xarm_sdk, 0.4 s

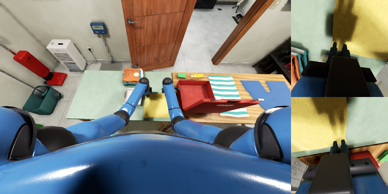R 534 -207 868, 5 -18 -98, 100 0 5, 13. L 536 -25 867, 5 -16 -99, -100 0 -5, 19. Base. Head 0 63. Camera 94 0 1692, 45 0 -89, 0 -100 0
right.set_servo_cartesian([534.1, -206.5, 867.9, 177.1, 10.6, 89.5])
right.set_gripper_position(121)
left.set_servo_cartesian([535.9, -24.7, 867.4, -177.2, -9.1, -90.6])
left.set_gripper_position(173)
base.move(0.0, 0.0, 0.0)
head.move(-0.1, 63.1)

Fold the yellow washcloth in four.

right.set_servo_cartesian([532.9, -199.9, 856.2, 179.1, 6.4, 89.8])
right.set_gripper_position(411)
left.set_servo_cartesian([536.4, -27.9, 856.8, -179.0, -3.5, -90.4])
left.set_gripper_position(408)
base.move(-0.2, -0.1, 0.0)
head.move(0.0, 63.1)
